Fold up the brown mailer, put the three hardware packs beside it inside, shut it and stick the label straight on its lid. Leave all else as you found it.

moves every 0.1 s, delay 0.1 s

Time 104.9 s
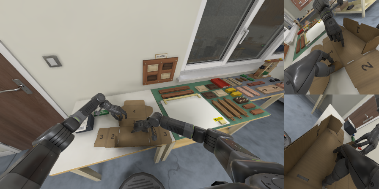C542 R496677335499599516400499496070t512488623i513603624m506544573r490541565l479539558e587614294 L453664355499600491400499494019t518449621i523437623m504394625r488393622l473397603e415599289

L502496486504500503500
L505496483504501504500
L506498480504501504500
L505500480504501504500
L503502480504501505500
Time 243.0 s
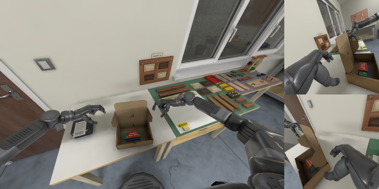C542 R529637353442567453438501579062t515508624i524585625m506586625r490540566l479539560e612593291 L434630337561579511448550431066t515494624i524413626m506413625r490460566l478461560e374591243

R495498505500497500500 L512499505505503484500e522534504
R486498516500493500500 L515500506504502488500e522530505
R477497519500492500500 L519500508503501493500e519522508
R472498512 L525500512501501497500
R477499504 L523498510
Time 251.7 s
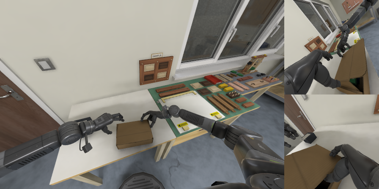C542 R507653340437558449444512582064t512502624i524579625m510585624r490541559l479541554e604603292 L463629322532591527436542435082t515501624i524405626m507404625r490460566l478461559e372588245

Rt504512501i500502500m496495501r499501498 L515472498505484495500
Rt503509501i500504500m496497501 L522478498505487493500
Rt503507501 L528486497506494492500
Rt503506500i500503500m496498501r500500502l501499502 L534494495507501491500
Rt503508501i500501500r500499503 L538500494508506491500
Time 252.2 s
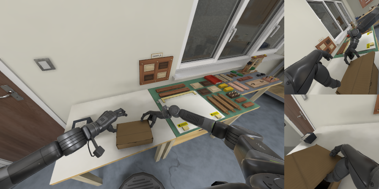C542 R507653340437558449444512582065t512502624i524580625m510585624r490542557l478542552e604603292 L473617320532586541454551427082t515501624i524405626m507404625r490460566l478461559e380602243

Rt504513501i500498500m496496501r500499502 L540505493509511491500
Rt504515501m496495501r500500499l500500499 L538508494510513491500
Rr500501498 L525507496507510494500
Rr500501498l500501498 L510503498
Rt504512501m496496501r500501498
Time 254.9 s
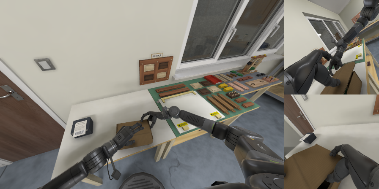C542 R506654340436559450445511583066t507503623i524582625m510586623r490543557l478542551e604603292 L494635311551573546452568444078t516498625i524405626m507404625r490460566l478461559e394621232

Rt508509501i500501500l501499503 L497516511
Rt509514501i500498500m496495502r500500501l500500501 L496510515t497506499
Rt509520501i499495500m496493502r500500499 L496505517t495505499
Rt509522500i499494500m496491501r500501498l500501498 L496500517t493504499
Rt508519500i500497500m496491501r500501498 L496499516t490502499
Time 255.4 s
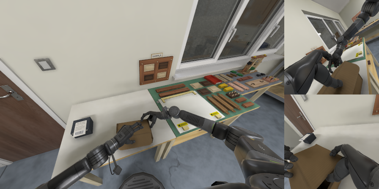C542 R507654340436559451446510583063t507505624i523580625m510587623r490542559l478541553e604603292 L494639316551574545452567444084t522504624i524405626m507404625r490460566l478461559e395621234

Rt508515500i501500500m496492501r500501498l500501498 L495499516500500501500t488500499
Rt507511500i500503500m496493501 L495500516499500503500t487497500
Rt506508500i500504500m496494501 L496502517498500505500t486496500e496491522
R496508496496497498500t506505500i500504500m496494501l501500501 L497505516497499507500t484494500e497490525
R498508498496490497500t506504500i500503500m496494501r500499502l501499502 L498507514496499508500t483493500e499491525
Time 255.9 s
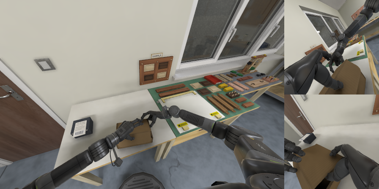C542 R507653341436559450445511583062t510508624i523581625m510589624r490543557l478542551e604603292 L493639321548577542450563440088t522507623i524405626m507404625r490460566l478461559e393619241

R499508499496484497500t505503501i500503500m496495502r500499503l501499503 L499510511495499509500t483492500
R500508501496479497500t503503501i500498500m496493502r500499504l500499503 L500514508493499511500t483492500
R500509503496478498500i500498500m496494502r500499503l500499503 L500518507493499512500t482491500
R500509504497477497500t503506500i500496500m496493501r500499503 L499519507494500512500t482490500
R500509503497479497500t503509500i500497500m496492501r500499501 L499518506494500511500t482488499
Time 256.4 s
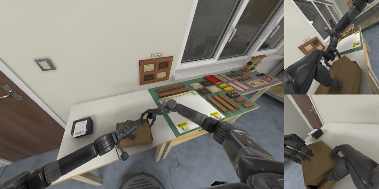C542 R508654343452559435425512565062t513507625i523581625m510587624r490541561l478540555e595604299 L494646322533589531443545431087t516507624i524405626m507404625r490460566l478461559e395616252

R501508500497486497500t501499500i500505500m497499502r500500502l500500502 L501516504494500510500t486486500
Rr500500502 L502514503495500509500t489485500
Rm497502502 L501509503t490485500
Rr500500502l500500502 Lt491484500
Rm496500502r500500502 Lt492484501
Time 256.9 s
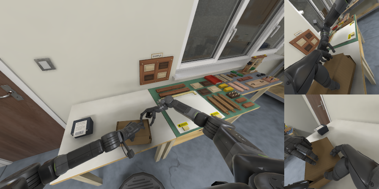C542 R509654344463559428416513553063t515508625i523586625m509587624r490541564l478540558e587603304 L495652321520595522439530427086t510506623i524405626m507404625r490460566l478461559e399616259

Lt494484501
R500500501500500500500m495499502r500499501l501499501 L500500501500500500500t495483501
L500500501t496483501
Rm496500502 Lt497483501
Rm497500501 Lt500486501
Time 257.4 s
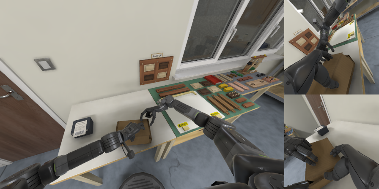C542 R509653344462559428416511553063t515508625i523586625m506586626r490540566l479539560e587604304 L495652320520596521439529426082t508501624i524405626m507404625r490460566l478461559e400616258

Lt501486501
R501505498m498500500 L500499504t502486501
R502508496498499497500 L501500507502501500500t502486501
R503510494 L501500508t503486502
R503510495498498497500m498500500 L501499506502501499500
R502509495 L501499505502501499500t501484502
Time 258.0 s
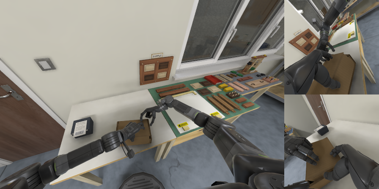C542 R509653344463559428416512553063t515508625i523586625m506587625r490540566l479539560e587603304 L495653321520596522439529427084t514504624i524405626m507404625r490460566l478461559e400616259

R502508496498499497500 Lt500482501
R502508496
Rm497499502 L502498504t499481501
L502494504503501498500
R502507495498501498500 L501489504504500496500t499480501
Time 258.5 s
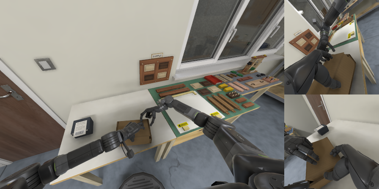C542 R509654344463559428416512553063t515508625i523586625m507586624r490540566l479539560e587604304 L495653322520595522438530427084t515504624i524405626m507404625r490460566l478461559e400616259

R502507494498503498500m496499502 L500486504505500494500
R502507493497505497500 L500484504506500494500t499479501
R501507492497508497500 L500483504507500493500
R501507491497510497500 L499482504507500492500t499479501
R501508490496511497500 L499482505508501492500t499479501
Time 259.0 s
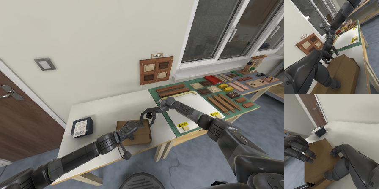C542 R508653343456558432422513562063t515508625i523586625m507586625r490540566l479539560e591604301 L494647322528591530442541430084t515503624i524405626m507404625r490460566l478461559e397616254

R500508489496513497500 L499482505508502492500t498479501
R499507489496513497500 L497483505508501492500t496483500
R498507490496513498500 L496485505507501493500t494486500
R498506493496512498500m496497501 L496487505507501493500t495499500
R498504494497511498500e512494494 L497488503506501494500t500514500
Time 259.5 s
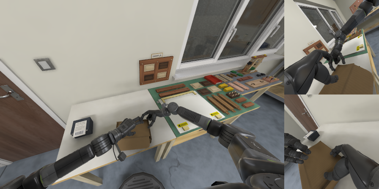C542 R507653340441556442439515578063t515507625i523586625m506586626r490540566l479539560e600604294 L493638323540583539447556436064t514484625i524405626m507404625r490460566l478461559e394616249

R499504494497509497500 L498492500504501496500t501516499
R499504494498507498500m498499500 Lt502512499
R500505495498504498500 Lt501506499
hold
hold
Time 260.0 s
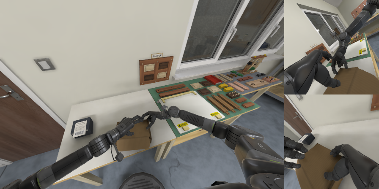C542 R506653340435557450450517585063t515507625i523586625m505586626r490540566l479539560e605602292 L493636324544579543449561440081t515500624i524405626m507404625r490460566l478461559e393616246

hold
Rm499498500
hold
L501498499
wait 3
L479500491504505497500
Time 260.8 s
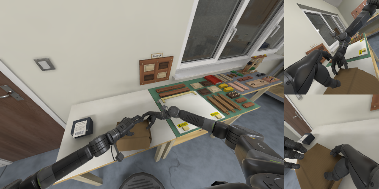C542 R506653339435557450450517585063t515507625i523586625m506587625r490540566l479539560e605602292 L493636324545579543449561440081t515501624i524405626m507404625r490460566l478461559e394617246

Rm498497501 L458501483508510494500
L447502479510513492500
L451502479510514492500
Rm498497500 L459504481509514492500
L466505483509514491500
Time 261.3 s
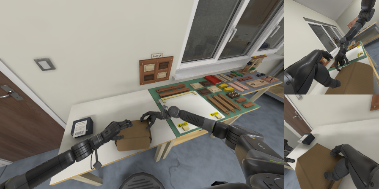C542 R506653340435557450450517585063t515507625i523586625m506586625r490540566l479539560e605602292 L476636316558569544447573457081t515501624i524405626m507404625r490459566l478461559e379603235

L473509485508514490500
L477515485506514489500
L482520487505513490500
R501504497498498499500 L487525489503511491500
R502504499498492499500 L497527494502507494500
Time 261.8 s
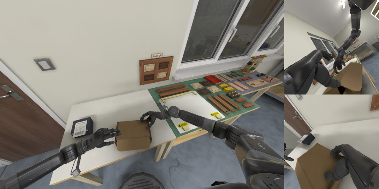C542 R506653340435557450450517585063t515507625i523586625m506586625r490540566l479539560e605602292 L462641308578551536453586479081t515501624i524405626m507404625r490459566l478461559e377599233

R504505501499486500500 L505527498
R504505503499482500500m499497501 L512519501
R504504504499481500500 L515509503
R504504504498481499500 L518502504
R504503503498482499500 L520499505
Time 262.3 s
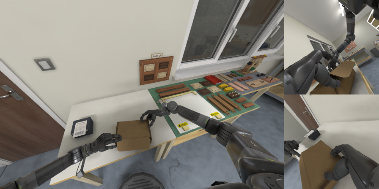C542 R507653341447556437432517572063t515507625i523586625m507585625r490540566l479539560e598604297 L465652307583546531457589484081t515501624i524405626m507404625r490459566l478461559e383608237

R503503501499488499500 L515492503
Rm497498500 L507485502
R502503499 L501481501
R502503499m497499500 L501480501
R503503500 L501480501
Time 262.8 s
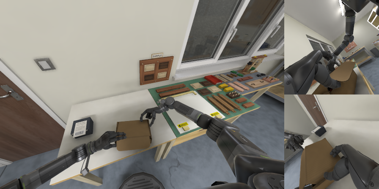C542 R508653342458555428421516559062t515507625i523586625m507585625r490540566l479539560e590604302 L470648309583547531456588483083t515503624i524405626m507404625r490459566l478461559e383608238

R503502500m497500501 L501479503
L501480504
R502503500m497501501 L501481504t500498501
R502503500 L501483504
R503503499 L501483504t501497501
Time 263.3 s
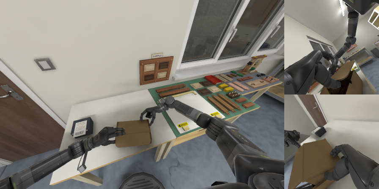C542 R508652343458555428421516559062t515507625i523586625m507584625r490540566l479539560e590604302 L470638310583547531456588483083t515503624i524405626m507404625r490459566l478461559e380603238

R502503497499505498500m497502501 L501483505
R501503495499511498500m497503501 L500485505t501496500
R501503493499514498500m497503501 L501489503
R500503492499515498500 Lt501496500
R499503491499513498500e519497488
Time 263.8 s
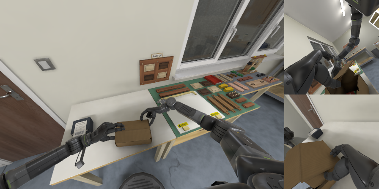C542 R508652343450556434429517568063t514508625i523586625m505587626r490540566l479539560e595604299 L470631312583547531456588483082t515502624i524405626m507404625r490459566l478461559e378600239

R497503491499511499500t502500500 Lt500496501
R497502492499507499500m499499500
Rt504500500m499498499
Rm500498499
Rt505500500m500497499 Lt499495501
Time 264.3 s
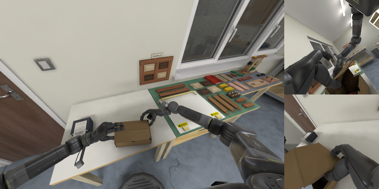C542 R507652342441556442441518578064t512508624i523586625m504589626r490540566l479539560e601603295 L470631312583547531456588483083t516502624i524405626m507404625r490459566l478461559e378600239

Rt506500501m501496500
R499503496 L500502499
R499505496499500500500t506501501m501496500 L498505497500499500500
R499507496498500500500m500496500 L491507495
R499509496 L480505493
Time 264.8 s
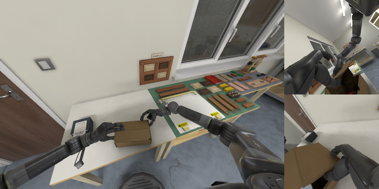C542 R507652342441556442441518578065t514506624i523586625m506587625r490540566l479539560e601603295 L469632312582547532456588483080t515500625i524405626m507404625r490459566l478461559e378600238

R499509497498501499500 L477497492500499501500t500501500
R499510496 L484488490499497503500t500503499
R499509496498500498500t504505500 L496480491498493505500
Rt504506500m497499502 L507477495497488507500
Rt504507500 L520479498496486509500t500501500
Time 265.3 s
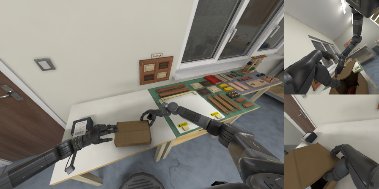C542 R507653343440555442441518579066t515504624i523586625m509585624r490540566l479539560e600604295 L462629309579551535454586479080t515500624i524405626m507404625r490459566l478461559e373593232

Rt504508500m496499502 L533485501495486509500
Rt504509500m496500502 L540495501493486508500
Rm495500502 L541507500492486506500
Rt503510500 L538519498491487506500
L537529497490488505500
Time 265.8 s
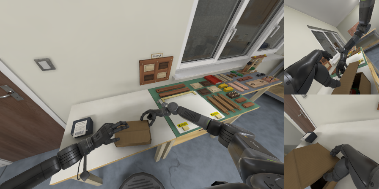C542 R507653343439555443441517579065t516505624i523586625m509585624r490540566l479539560e600604295 L477625309560565546450576459081t515501624i524405626m507404625r490459566l478461559e377601228

R499509496t503510500m494500502 L528526498492490504500
Rt503511501 L514515499
Rm493500503
Rm493500502 L498501501499500500500t501501500
Rt504511500m492500502
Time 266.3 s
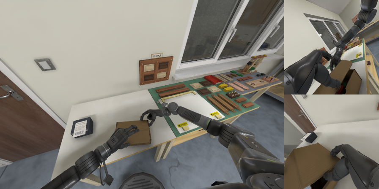C542 R507653343439555443441517579065t515506624i523586625m509586625r490540566l479539560e599604295 L488634308550573546452568445081t515501625i524405626m507404625r490459566l478461559e391618224

Rt504512500
hold
Rm492501502
Rt505513499 L498500503
Rm492501501 L498501504
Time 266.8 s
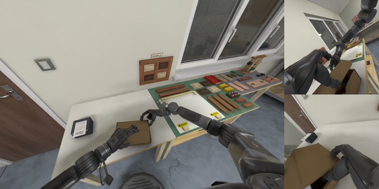C542 R507653343439555443441516579064t514506625i523586625m507585625r490540566l479539560e600604295 L488634308550573546452568444081t515501625i524405626m507404625r490459566l478461559e391618224

Lt499501499
hold
hold
Rt505512500 Lt499501500
L499500502
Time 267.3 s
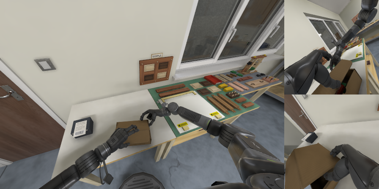C542 R507653343439555443441516579063t514507624i523586625m506586625r490540566l479539560e600604295 L488635308551573546452568444082t516501624i524405626m507404625r490459566l478461559e391618225

Rt506513500 L505496508
R500510497 L511494514
R500509497 L511500516
L507511514
R499509498m493500502 L503516512t500499500
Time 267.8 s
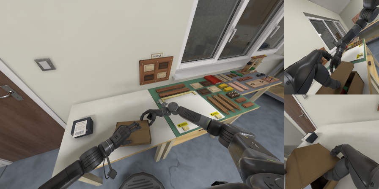C542 R507653343439555443441516579063t515508624i523586625m506587625r490540566l479539560e600604295 L491634312550573546452568444083t515502624i524405626m507404625r490459566l478461559e393620229

L500515512
Rt505511500 L499512514500500500500
Rm494500502 L499510516499500501500t499499501
L500507517498500503500
L500506516497499504500t498498501
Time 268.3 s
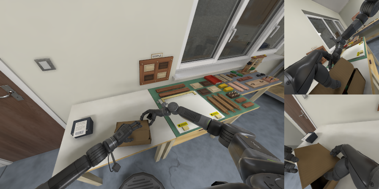C542 R507653343439555443441516579063t515508625i523586625m506587625r490540566l479539560e600604295 L492640318550574545452567444083t516503624i524405626m507404625r490459566l478461559e396622234

L500506515496499505500t497497500
Rt506511499m495499501 L500505514495499505500t497496500
Rt506510499 L500504510497500504500t497496500
L499502506t496495500
hold
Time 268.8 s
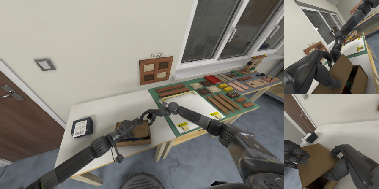C542 R507653343439555443441516579062t515509624i523586625m506587625r490540566l479539560e600604295 L492643324543581540447559439084t517503624i524405626m507404625r490459566l478461559e396620243

hold
Lt496496501
R500510498496496497500t505509500 L500502503499499502500
R501510500497488497500m495498501 L501505505495499506500t496496501e501497514
R502510502498482496500t505508500 L502508506492499509500t496497500e502495522
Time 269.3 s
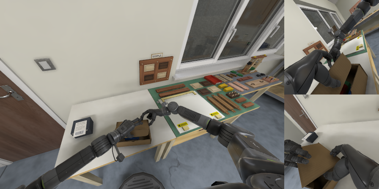C542 R507653344441555441438516577062t516509624i523586625m506587625r490540566l479539560e599604296 L492643324541582539446556437081t515501625i524405626m507404625r490459566l478461559e397620243

R502510503499479496500t504508500 L502511507491499511500
R502511502500481496500t502506500m496498502 L502513505492499511500
R502511499500486497500m496498502 L502513504493499510500t495496500
R503511497500491497500t498500500 L502513502494500508500t494495500
Rt496494500m496500502 L501512500496500506500t493495500
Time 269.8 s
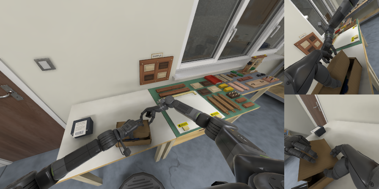C542 R508653345459559430420514558054t520516624i523586625m506584625r490540566l479539560e589604303 L494650324525593526440536429083t517503624i524405626m507404625r490459566l478461559e400619253

Rt496492500m496501502 L500510500498500504500
L500505500t493495500
Lt493495500
Rm496501501
hold
Rm497502501 Lt493498500i501498499m500498500
L499499498500500501500t493499500i501497499
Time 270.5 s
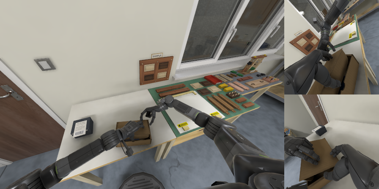C542 R508653345461559429419513556062t515508624i523586625m506585625r490540566l479539560e588603304 L494653324521595523439531428082t516501624i523405626m507404625r490459566l478461559e402620254

L499499493500499501500
L499499490501497501500t493500500
Rm496502501 L498500489501495500500t494500500
L498504488500493500500t495501500i500501501
R501509496 L498509488500492500500
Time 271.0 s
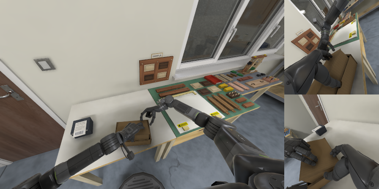C542 R508654345461559429418514556062t515508624i523586625m507585625r490540566l479539560e587603303 L494653320519595525442531425085t512502625i524401624m507403625r490459566l478461559e403622250

R502509496m495503502 L499515490500492500500t504502499i499503501
L499518495500494500500t505502500i499504501
R502508497 L499518498500496501500t505502500
R501508497 L499514499i499504501
R501508497 L500504499501498500500
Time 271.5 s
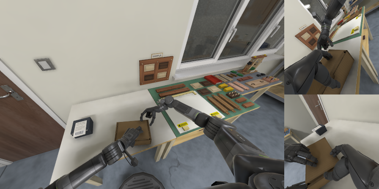C542 R509654344461559429418514556063t515508624i523586625m506586626r490540566l479539560e587604304 L493660317516595527451531419087t514504625i524402625m507402625r490459566l478461559e407628241

Rm496503501 L499495499502496498500
Rm496504501 L497487497505494497500i500501500e502504486
L495482496507492496500i501499500
L495486497506494497500i501498499
L498494499503497498500
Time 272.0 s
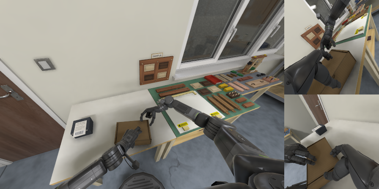C542 R509654344461559429418514556062t515508624i523586625m506585625r490540566l479539560e588604303 L492657316517593534459538417086t515505625i523404626m507402625r490459566l478461559e409630235

Rm496504501
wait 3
Rm496505501
L500499499
hold
hold
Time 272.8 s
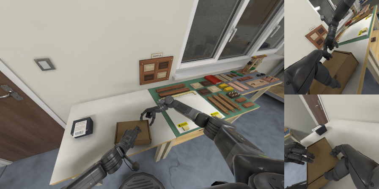C542 R509654344462559429418514556063t515508624i523586625m506586625r490540566l479539560e588604303 L492656315517591537461541417087t515505625i524403625m507402625r490459566l478461559e409630232

hold
R502501496499501498500t500498500i500502500m496507501 L486486496504499498500t500496500i500506500m500506500
R502494495499502500500 L472474492509498496500t500490500i500512500m500511500
R504484494499507500500m497507501 L462474491511498495500t500489499i500513500m500512500
R504477494500511499500m498504500e530489489 L457482493511498495500t500490499i500513500m500512500
